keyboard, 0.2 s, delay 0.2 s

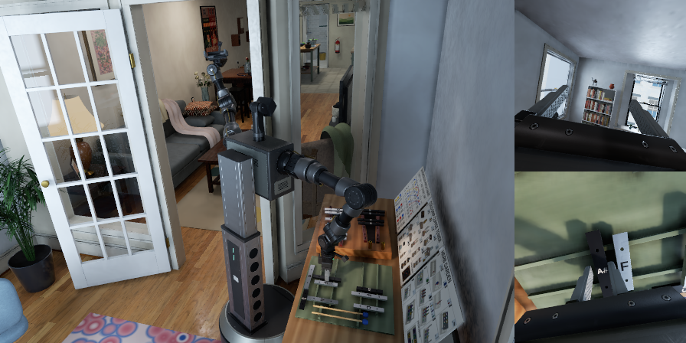R 268 1207 1423, 0 100 1, -30 1 -96, 28. L -265 215 2265, -2 -33 -94, -100 3 1, 110. Base. Camera 1241, -3 40 91, 100 6 0

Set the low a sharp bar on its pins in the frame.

R> d1 f5
